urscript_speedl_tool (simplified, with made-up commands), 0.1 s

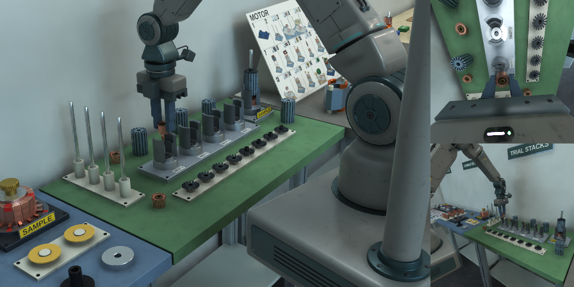R -125 507 1182, 0 100 -1, 79 -1 -61, 27. Camera 1407, -1 43 90, 100 1 0

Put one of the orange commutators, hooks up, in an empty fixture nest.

speedl(in_tool([0.001, -0.004, 0.009, 0.00, 0.00, 0.00]), a=5)
rq_move(254)
